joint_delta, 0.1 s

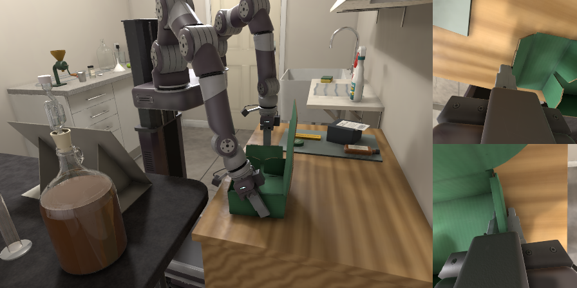R joints 38 33 77 53 107 20 -152, 429 -382 24, 48 4 -88, 16 -99 4, 14. L joints -36 55 9 106 -1 11 47, 356 -25 73, -1 1 -100, 16 -99 -1, 0. Torso joints 783. Base. Camera 578 -1034 519, -37 84 -40, 92 38 -5

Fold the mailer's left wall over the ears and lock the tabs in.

R500500544454538510461495 L499501500498512498487500 T499 B500500500
